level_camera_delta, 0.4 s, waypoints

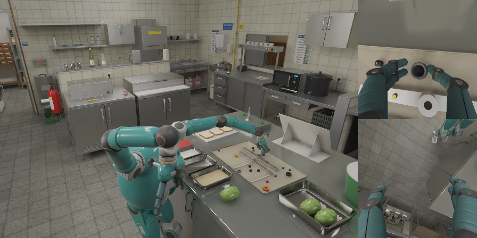R -41 559 648, 0 100 0, 48 0 88, 126, tips 0 -75 146, 12 74 147, -12 74 147. L 664 945 1635, 39 85 35, 50 12 -86, 40, tips 0 29 146, 12 -28 147, -12 -28 146. Base. Camera 1003, -1 38 92, 100 1 0

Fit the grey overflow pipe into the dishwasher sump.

R500500500 L499500499500500500491t500493501i500500500m500504501 B500500500
